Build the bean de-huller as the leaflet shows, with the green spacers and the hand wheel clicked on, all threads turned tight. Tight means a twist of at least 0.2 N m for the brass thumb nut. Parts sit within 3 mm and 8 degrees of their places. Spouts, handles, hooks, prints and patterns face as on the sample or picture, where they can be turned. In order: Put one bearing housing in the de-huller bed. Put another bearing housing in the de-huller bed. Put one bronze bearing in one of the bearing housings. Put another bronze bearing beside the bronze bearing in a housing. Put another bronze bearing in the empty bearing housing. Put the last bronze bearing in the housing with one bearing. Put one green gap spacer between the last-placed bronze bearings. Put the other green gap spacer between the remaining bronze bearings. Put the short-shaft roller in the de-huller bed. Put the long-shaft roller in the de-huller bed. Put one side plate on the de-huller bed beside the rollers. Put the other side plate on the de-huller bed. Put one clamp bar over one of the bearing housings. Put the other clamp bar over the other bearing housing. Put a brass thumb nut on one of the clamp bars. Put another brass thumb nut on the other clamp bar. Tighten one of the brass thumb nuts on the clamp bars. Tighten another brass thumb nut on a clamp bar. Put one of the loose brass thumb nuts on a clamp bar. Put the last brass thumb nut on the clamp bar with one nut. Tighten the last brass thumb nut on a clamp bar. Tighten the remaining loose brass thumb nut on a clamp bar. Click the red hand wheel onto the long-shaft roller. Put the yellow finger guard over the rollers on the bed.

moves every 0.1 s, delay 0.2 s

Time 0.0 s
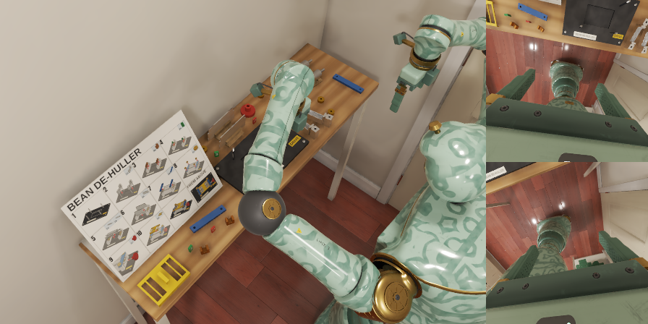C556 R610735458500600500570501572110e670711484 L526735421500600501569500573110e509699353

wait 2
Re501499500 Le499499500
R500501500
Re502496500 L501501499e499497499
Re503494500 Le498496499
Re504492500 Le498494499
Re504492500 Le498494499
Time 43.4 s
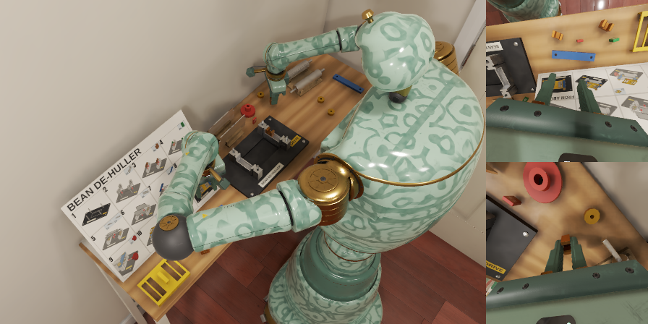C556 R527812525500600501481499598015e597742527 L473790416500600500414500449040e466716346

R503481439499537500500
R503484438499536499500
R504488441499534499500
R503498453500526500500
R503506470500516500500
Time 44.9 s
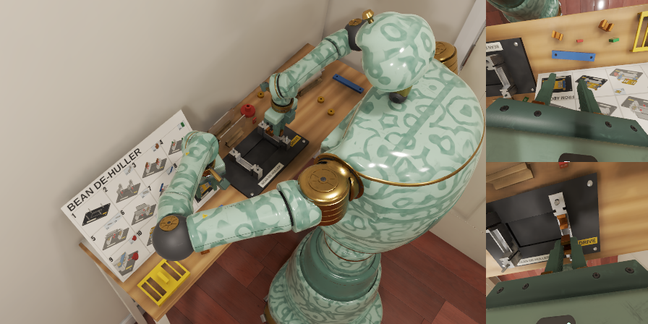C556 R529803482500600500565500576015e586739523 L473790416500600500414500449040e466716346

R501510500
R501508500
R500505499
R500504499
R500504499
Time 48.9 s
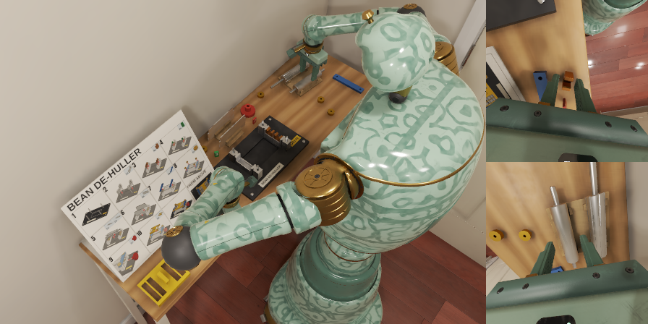C556 R559807550501600501435500576047e626733534 L489818408500600500541500409029e469729346

hold
L500500500
hold
hold
R500500500
hold
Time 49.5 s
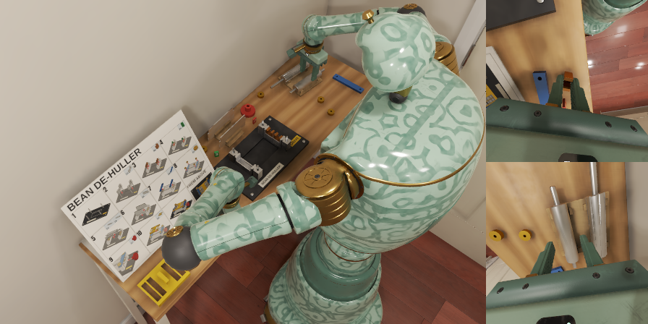C556 R559807550501600501435500576047e626733534 L489818407500600500541500409015e469729346

hold
L502487505500506500500
L504474513500513500500
L509469530500525500500
L514472546500535500500
L516478556500540500500
L517483560501542500500
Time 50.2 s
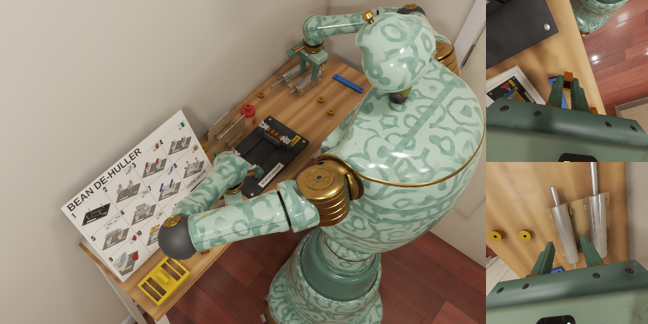C556 R559807550501600501435500576047e626733534 L492808416500600500516500401015e467727351

L518486560501541500500
L517489557501538500500
L514498545501529500500
L509506530501518500500
L504506513501509500500
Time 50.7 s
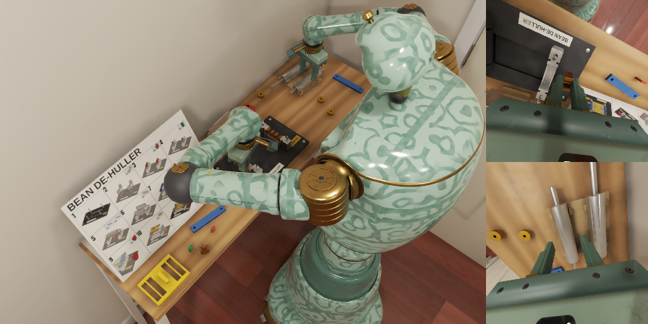C556 R559807551501600501435500576047e626733534 L501800447500600500445500416015e467725384

hold
L500500499
hold
hold
L502501499
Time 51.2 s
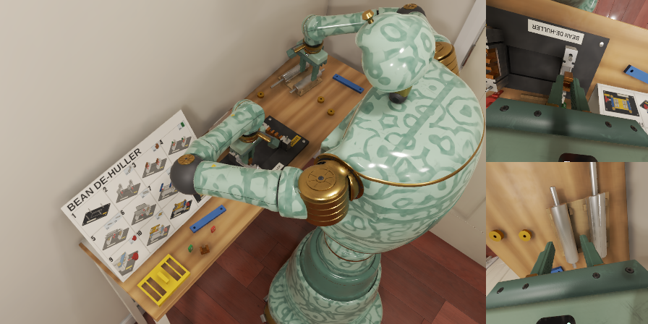C556 R559807550501600501435500576047e626733534 L503802453500600500436500423015e469728391

L504501499
L504502499
L502504500
L500507500
L500510499
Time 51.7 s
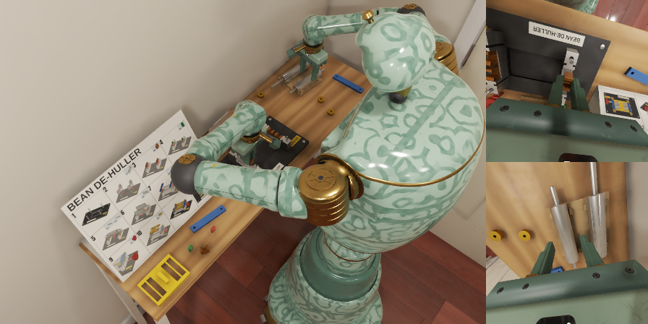C556 R559807551501600501435500576047e626733534 L504803453500600500436500423015e470728392

L501511499
L500510500
L500507500
L500505500
L500504500
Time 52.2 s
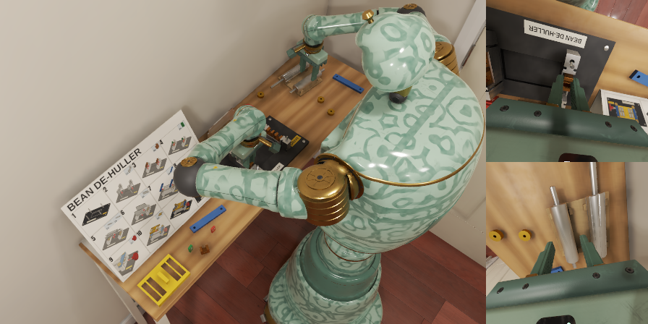C556 R559807551501600501435500576047e626733534 L504809453500600500436500423015e471732392

L501504499
L502503498
L502502498
L502501498
L501501499
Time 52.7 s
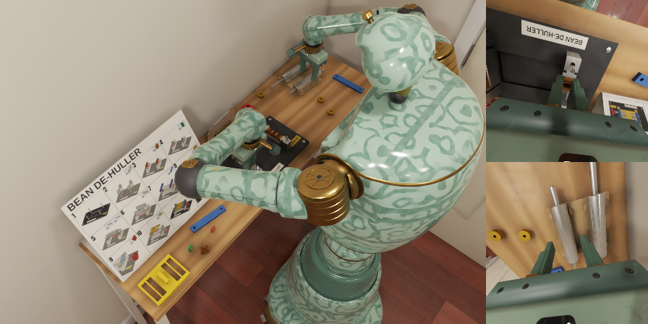C556 R559807551501600501435500576047e626733534 L504811452500600500436500423015e471733392

hold
hold
L501501499500500500510
L501501499500500500507
hold
hold
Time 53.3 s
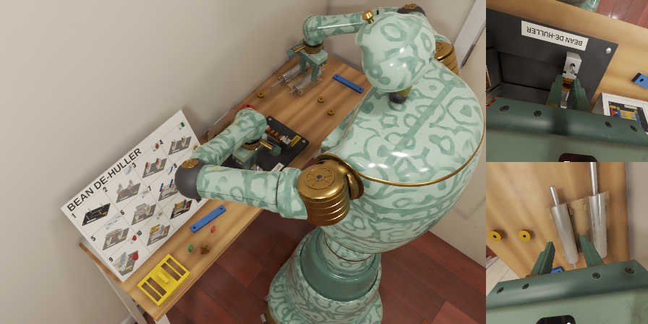C556 R559807551501600501435500576047e626733534 L505811452500600500436500423025e471733392

L500495500
L500485500500499500500
L496478492500496500507
L490477478500491500500
L484484464500486500500
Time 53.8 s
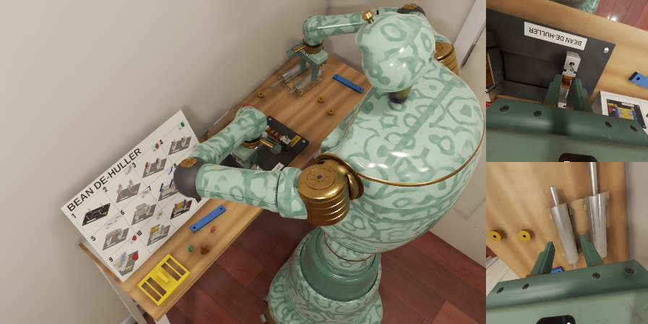C556 R559807551501600501435500576047e626733534 L505807452500600500437500422024e471732392

L479494454500482500500
L476503449499480500500
L476507447499479500500
L476508447499478500500
L477508447500478500500
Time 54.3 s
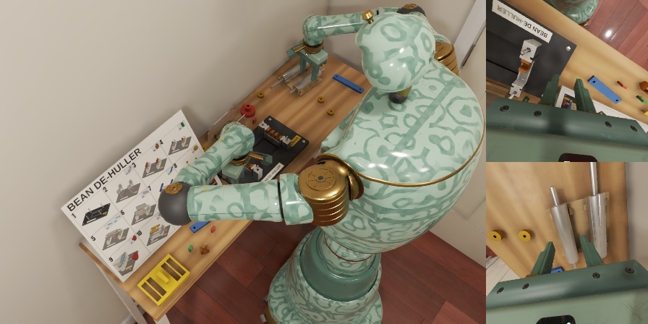C556 R559807550501600501435500576047e626733534 L494803430500600501463500407029e465726371

L477509448500478500500
L476509448500478500500
L476508449499480500500
L477508450499481500500
L479507455500484500500
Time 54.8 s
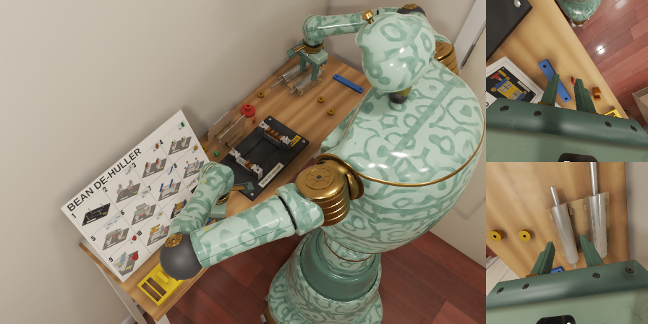C556 R559807550501600501435500576047e626733534 L481808402500600501503501400029e470723339

L484505465500489500500
L490503479500493500500
L496501491
R500500500
hold
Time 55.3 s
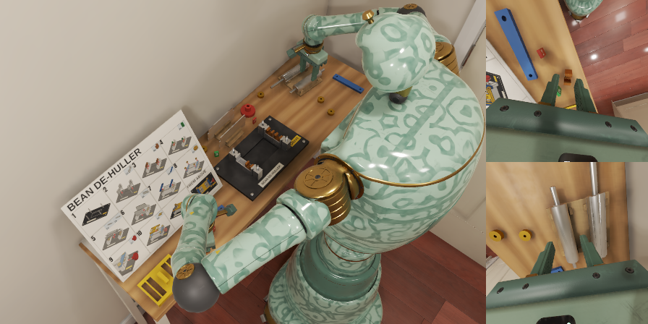C556 R559807550501600501435500576047e626733534 L472811384500600501525501403029e478718322

hold
hold
L499505500499495500500
L497511499499490500500
L498516498500492500500
L500518499
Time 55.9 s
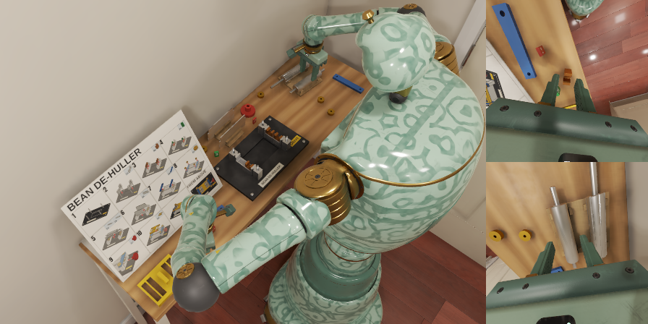C556 R559807550501600501435500576047e626733534 L472812384500600500529500404029e478718322

L500513499500499500500
L500506500
hold
hold
L500500500500500500483
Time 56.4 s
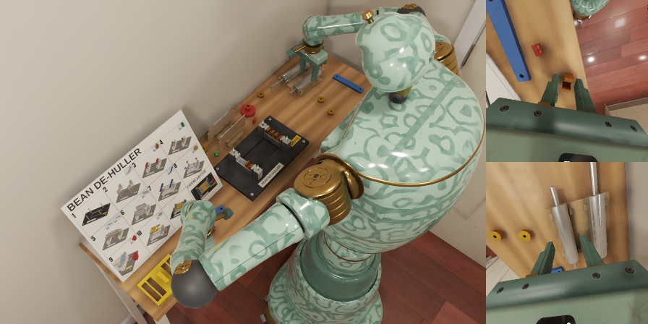C556 R559807550501600501435500576047e626733534 L471819384500600500535500406029e477721325

hold
hold
hold
hold
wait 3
L501499499500500500496
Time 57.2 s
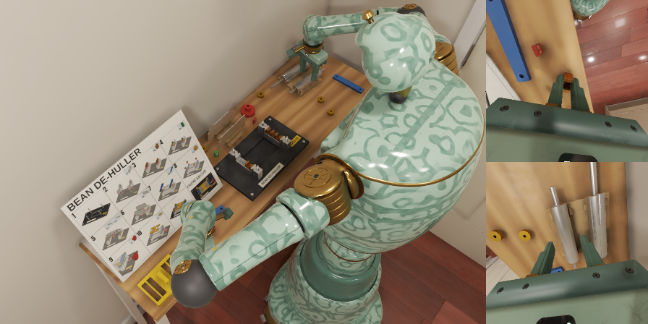C556 R559807550501600501435500576047e626733534 L471819384500600500535500406015e477721325

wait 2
L500500500
hold
L500498501
L502488503500503500500
L504478509500506500500
L509475524500512501500e492495511
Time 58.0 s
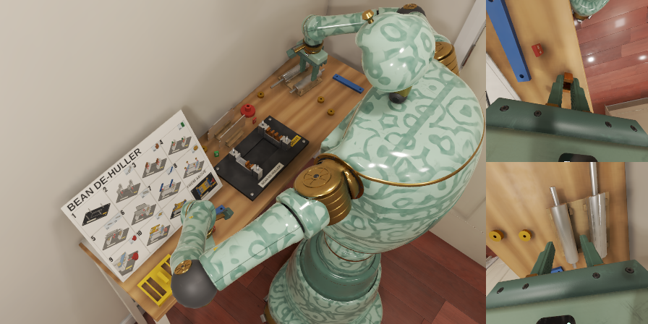C556 R559807550501600501435500576047e626733534 L472818384500600500534500406015e477721325

L514477540500517500500
L517483550500519500500
L519488554500521500500
L519491553500522500500
L520491553500523500500
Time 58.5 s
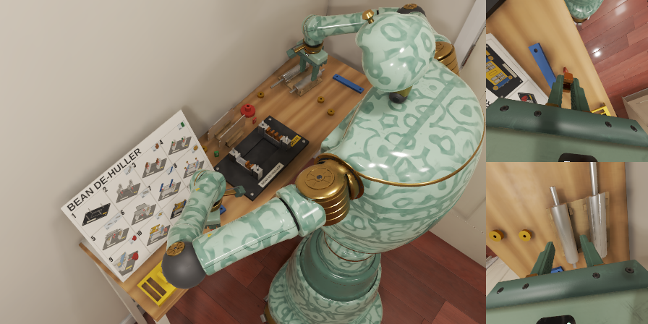C556 R559807550501600501435500576047e626733533 L478807402499600500508500400015e471721334

L520491554501524500500
L519492554501523500500e494503558
L520492554501522500500e498500560
L520492553501522500500
L519493552501520500500
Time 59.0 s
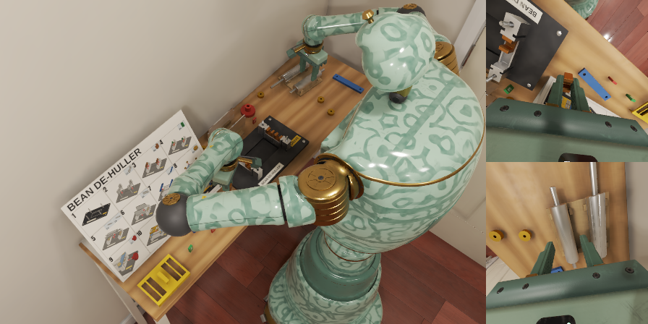C556 R559807550501600501435500576047e626733534 L489803431499600500465500406015e465724364

L518496550500518500500
L513503538500514500500
L508509523501509500500
L504508510
hold
